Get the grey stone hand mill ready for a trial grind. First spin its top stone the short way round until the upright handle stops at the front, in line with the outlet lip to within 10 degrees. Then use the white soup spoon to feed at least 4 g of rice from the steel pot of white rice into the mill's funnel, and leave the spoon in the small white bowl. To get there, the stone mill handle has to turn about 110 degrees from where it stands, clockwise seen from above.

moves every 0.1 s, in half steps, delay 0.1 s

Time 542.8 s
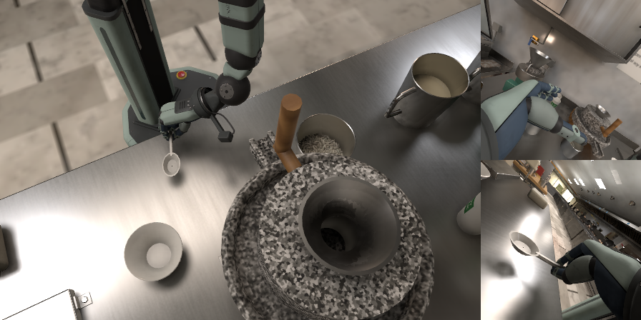C565 R455677352469594487405469499000t512535603i514543605m505532562r492534548e494575380 L568584436452512413412499548081t513510603i518411604m503411605r489410602e521556534

Rm500500502
Rm500499501
Rm500498500
hold
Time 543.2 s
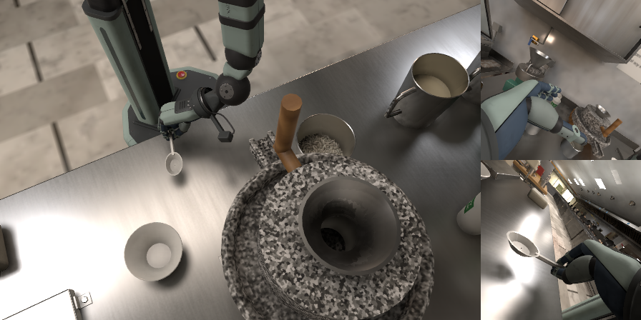C565 R455677352469594487405469499000t512535603i514543605m505532564r492534548e494575380 L568584436452512413412499548081t513510603i518411604m503411605r489410602e521556534

Rm500498499
Rm500498500
hold
Rm500500502
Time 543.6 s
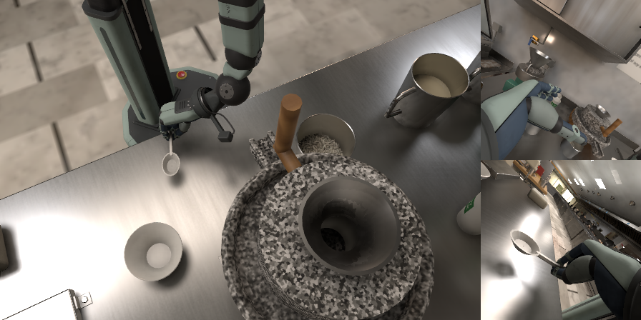C565 R455677352469594487405469499000t512535603i514543605m505530563r492534548e494575380 L568584436452512413412499548081t513510603i518411604m503411605r489410602e521556534

Rm500501503
hold
Rm499501503
Rm499501503
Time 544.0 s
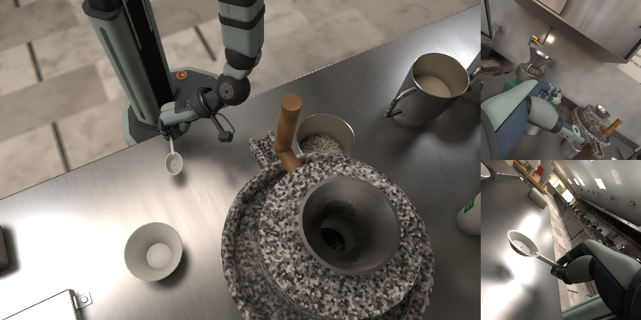C565 R455677352469594487405469499000t512535603i514543605m505530566r492534548e494575380 L568584436452512413412499548081t513510603i518411604m503411605r489410602e521556534

hold
Rm500500502
Rm501499501
Rm501498500
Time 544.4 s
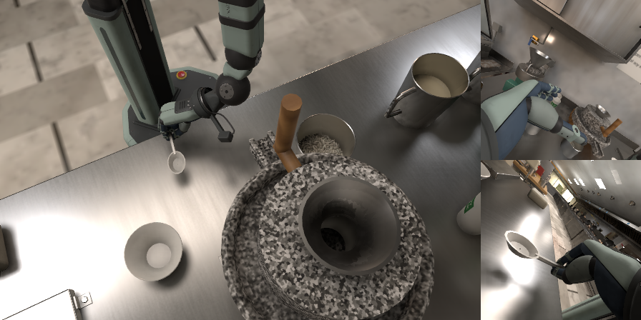C565 R455677352469594487405469499000t512535603i515543605m504531568r492534548e494575380 L568584436452512413412499548081t513510603i518411604m503411605r489410602e521556534

R498500501
R498504501501500502500m501498500
R496510501504500505500
R496516501507500509500
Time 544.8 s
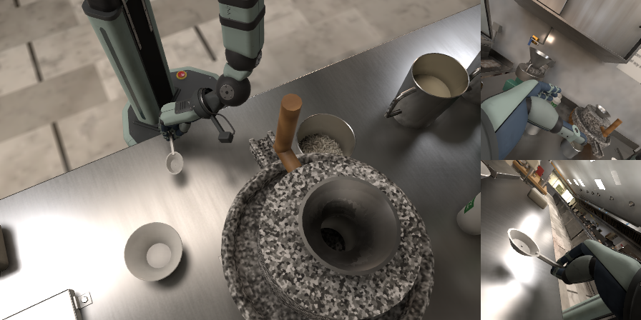C565 R455678352468594488405467499000t513535604i515543605m505529567r492534548e494575380 L568584436452512413412499548081t513510603i518411604m503411605r489410602e521556534

R496520499507500511500m500499501
R496520499507500511500
R498514501506500507500m499500502
R498508501503500503500
